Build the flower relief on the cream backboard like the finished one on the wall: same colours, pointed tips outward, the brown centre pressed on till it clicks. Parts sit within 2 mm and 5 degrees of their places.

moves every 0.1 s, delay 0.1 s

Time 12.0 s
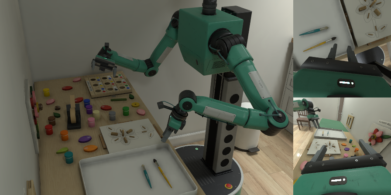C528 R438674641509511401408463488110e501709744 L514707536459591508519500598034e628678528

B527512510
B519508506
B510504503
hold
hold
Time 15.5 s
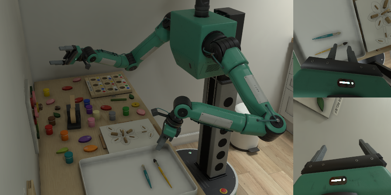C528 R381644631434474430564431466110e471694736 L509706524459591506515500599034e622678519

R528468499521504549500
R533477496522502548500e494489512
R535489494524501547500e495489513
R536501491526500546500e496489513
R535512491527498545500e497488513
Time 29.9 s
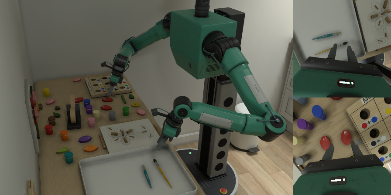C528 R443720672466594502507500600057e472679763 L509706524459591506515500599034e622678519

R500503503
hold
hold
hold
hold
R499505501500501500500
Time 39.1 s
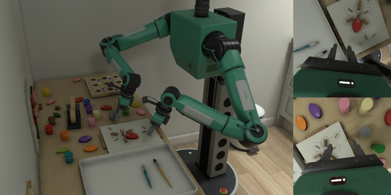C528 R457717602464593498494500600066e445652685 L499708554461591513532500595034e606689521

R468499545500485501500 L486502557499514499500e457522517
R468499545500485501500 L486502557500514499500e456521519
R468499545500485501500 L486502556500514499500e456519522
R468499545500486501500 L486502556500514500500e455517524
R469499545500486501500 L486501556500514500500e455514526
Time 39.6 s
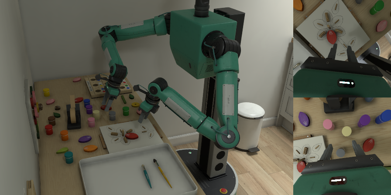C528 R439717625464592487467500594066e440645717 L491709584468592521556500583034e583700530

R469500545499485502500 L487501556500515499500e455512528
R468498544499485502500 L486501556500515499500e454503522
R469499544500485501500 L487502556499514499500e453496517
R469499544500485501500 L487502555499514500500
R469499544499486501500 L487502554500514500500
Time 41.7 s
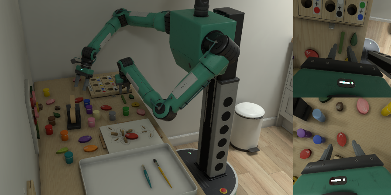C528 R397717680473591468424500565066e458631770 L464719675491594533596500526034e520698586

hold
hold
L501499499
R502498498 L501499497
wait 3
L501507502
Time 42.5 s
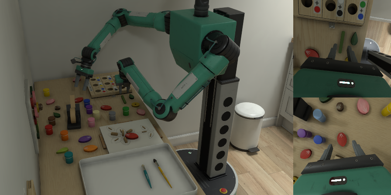C528 R397717679473591468424500565066e457631770 L463719674491594533596500526034e521698585

L500515504
L499523506
L499527507
L499523506e505506508
R502499499 L500515505
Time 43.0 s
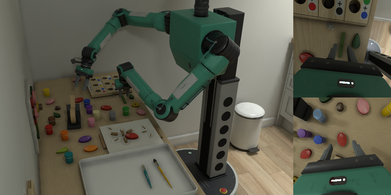C528 R397717679473591468424500565066e457631770 L463728677491594533596500526034e522700587

L501508503
L501504501
hold
hold
L501500499500500500466
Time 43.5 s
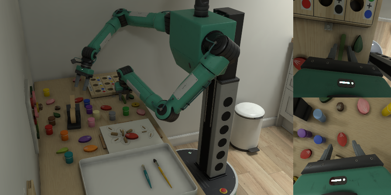C528 R398717679472591468424500565066e457631770 L462733678491594533596500527034e523701588

hold
hold
hold
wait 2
L500492499
L501482496
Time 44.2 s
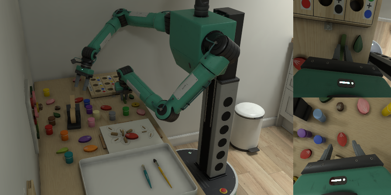C528 R398717679473591468424500565066e457631770 L462733678491594533596500526013e523701588

L504469488500496500500
L508463479500491500500e500499488
L509467473500486500500e503500482
L509476469500482500500e501496473
L509484467500481500500e501494468
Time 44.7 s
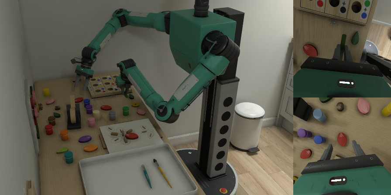C528 R398717679473591468424500565066e457631770 L465719670487594532593500538013e523700583

L510489466500481500500e502493466
L511492465500481500500e504494466
L511494465500481500500e504492466
L511496465500481500500e509496470
L511498464500481500500e511495471
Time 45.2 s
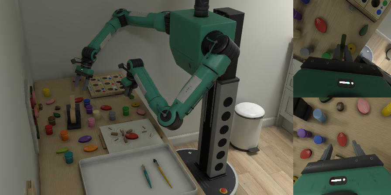C528 R398717679473591468424500565066e458631770 L470713653476594525573500568013e526697564

L511499464500481500500e511493469
L511499464500482500500e509488468
L511499464500482500500e510488469
L511499464500481500500e513492473
L511500464500481500500e513490473
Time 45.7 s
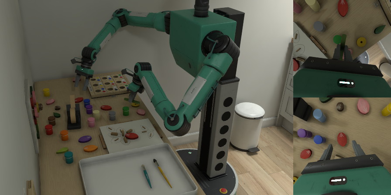C528 R398717679473591468424500565066e458631770 L476713634469594516546500589013e533693547

L512500464499481500500e513489474
L512499463499481500500e515490475
L512500464500482500500e514487474
L512501464500482500500e517489475
L512501464500481500500e521495480
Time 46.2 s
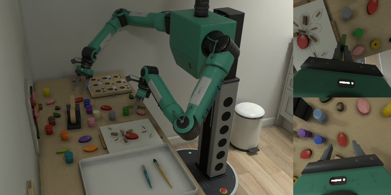C528 R398717679473591468424500565066e458631770 L482713615466594504512500599013e541688533

L512502464500481500500e522495481
L512504464500481500500e519486477
L513508460500482500500e525485475
L514512458500484500500
L513516465500490500500
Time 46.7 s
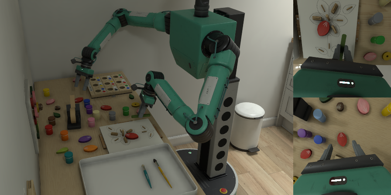C528 R398717679473591468424500565066e458631770 L489715595466594492478500598013e554683521

L510517477500496500500
L505514488
L502510496
hold
hold
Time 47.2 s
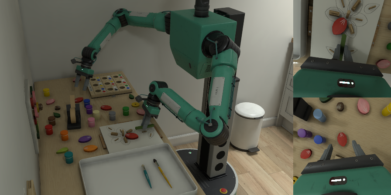C528 R398717679472591468424500565066e458631770 L493723584467594489469500595013e566681516

hold
hold
hold
L501500500
hold
L501500500
L500500500
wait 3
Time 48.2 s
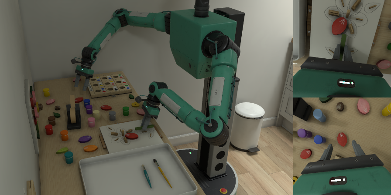C528 R398717679473591468424500565066e458631770 L493723585467594489469500595013e566682516

L501503500
L501507501500499500500
L501509501
L501508501500500499500
L501505500
L501503499
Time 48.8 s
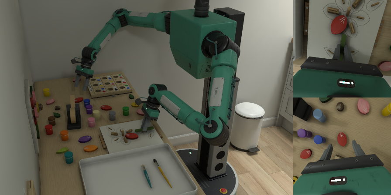C528 R398717679473591468424500565066e458631770 L493727585468594489468500595013e566683517

L501503499
L501503500
L501503500
L501502500
hold
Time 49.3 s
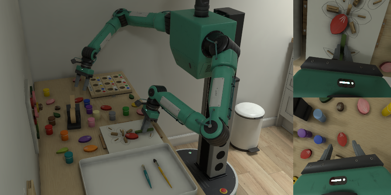C528 R398717679472591468424500565066e458631770 L493729585468594489468500595013e566683517

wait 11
L501501500500500500511
L501500500
hold
hold
hold
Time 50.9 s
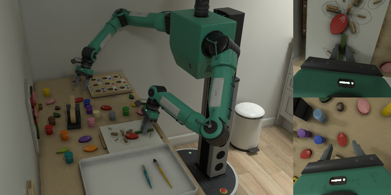C528 R398717679473591468424500565066e458631770 L493729585468594489468500595024e566683517

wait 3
L501499499
hold
hold
L501499500
hold
L501498500
L503492500
L506484501500499500526
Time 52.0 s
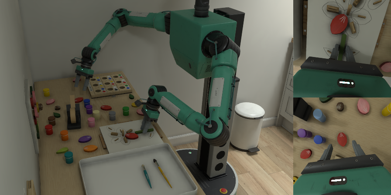C528 R398717679473591468424500565066e458631770 L493728585468594489468500595024e567683517

L512475503500499501500
L513471504500499501500
L492478497500497502500e487492500
L464488489499496502500
L449495484499495503500
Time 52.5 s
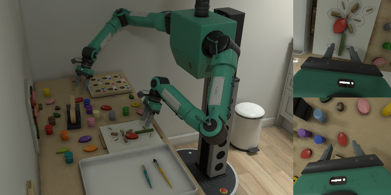C528 R398717679472591468424500565066e458631770 L492717585467593488465500594050e564681516

L448497483499495503500
L450498483499495503500
L449498484499496503500
L449499484499496503500
L449499483498495504500
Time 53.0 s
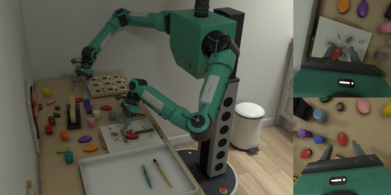C528 R398717679472591468424500565066e458631770 L464716575464592483457500590050e551679520

L449499483498495504500
L450499483498496503500
L449499483499496503500
L449499483499495504500
L449500483498495504500
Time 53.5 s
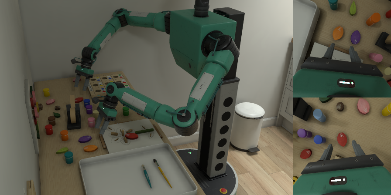C528 R398717679473591468424500565066e458631770 L437716565461589477449500586050e537677526

L449500483498496503500
L450502484498496503500
L453504485499497503500
L462506488499498502500
L473507490
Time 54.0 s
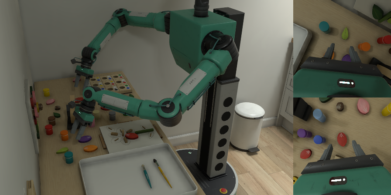C528 R397717679473591468424500565066e458631770 L410717556460587472443500582050e522672537

L485507494
L494507497
hold
hold
hold
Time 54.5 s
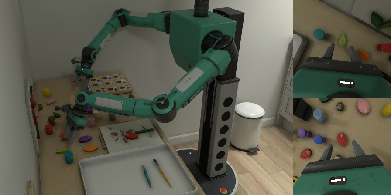C528 R398717679473591468424500565066e458631770 L404720554459587471443500582050e516671542

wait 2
L498505498
L494513496500501500500
L491520494
L489523492
L491520493
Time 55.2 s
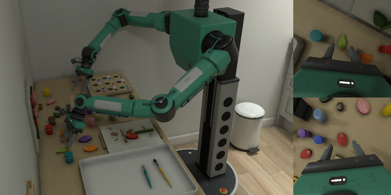C528 R398717679473591468424500565066e458631770 L402726552459587472444500583050e515672545

L494513496
L498507497
L500503498
L501501499
L501501499500500500460
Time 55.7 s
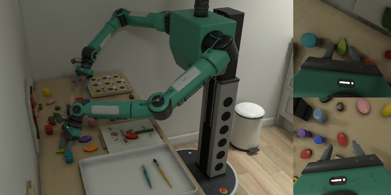C528 R398717679472591468424500565066e458631770 L398733550459587472444500583050e512672549

L501501499500500500460
L501501499500500500460
hold
hold
L501500498500500500460
L502500497500500500490
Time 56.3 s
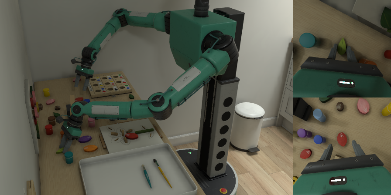C528 R398717679473591468424500565066e458631770 L398733551458587472444500583029e512672550

L502500498500500500490
L502500499499499500490
hold
hold
hold
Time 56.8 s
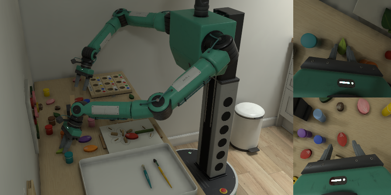C528 R398717679473591468424500565066e458631770 L398733550459586471443500582029e512672549

hold
L503493500
L505484501500501500500
L513471505500504500500
L523464509501508500500
L530468512501513500500
